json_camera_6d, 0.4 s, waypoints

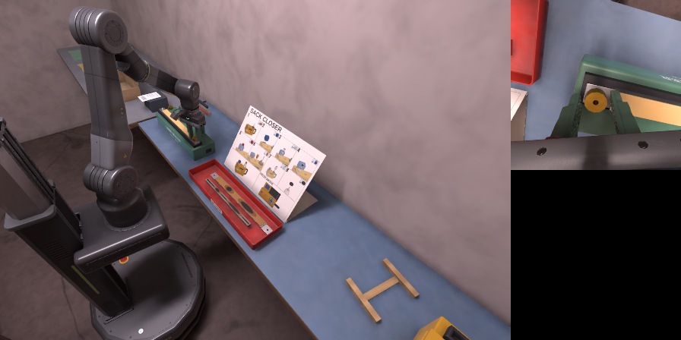R -277 -152 1137, -4 74 67, -85 -38 36, 34. Base. Camera 787, 4 -74 -68
{"arm": {"position": [-0.277, -0.152, 1.137], "rotation": [-0.525, 0.555, -0.645, -0.850, -0.382, 0.363], "gripper": 0.034}, "base": [0.000, 0.000, 0.000]}

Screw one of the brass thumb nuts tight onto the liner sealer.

{"arm": {"position": [-0.277, -0.152, 1.137], "rotation": [-0.524, 0.561, -0.640, -0.850, -0.382, 0.362], "gripper": 0.000}, "base": [0.000, 0.000, 0.000]}
